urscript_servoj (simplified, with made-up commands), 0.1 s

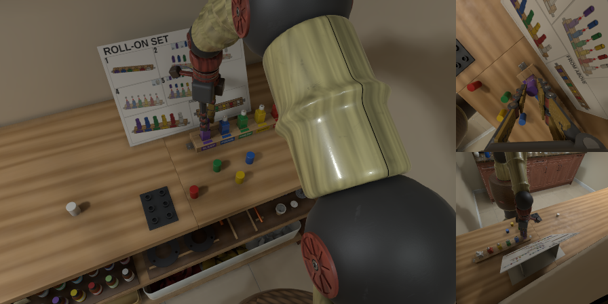R joints -36 31 29 74 1 46 117, 562 392 100, -1 1 -100, 99 14 -1, 24. Torso joints 302. Base. Camera 11 172 796, 55 14 -82, 33 -94 6
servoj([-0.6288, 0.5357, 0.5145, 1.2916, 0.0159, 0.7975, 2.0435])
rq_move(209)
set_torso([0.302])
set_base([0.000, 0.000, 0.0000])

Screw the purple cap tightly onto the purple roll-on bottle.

servoj([-0.6270, 0.5343, 0.5165, 1.2940, 0.0165, 0.7903, 2.0855])
rq_move(229)
set_base([0.000, 0.000, 0.0001])
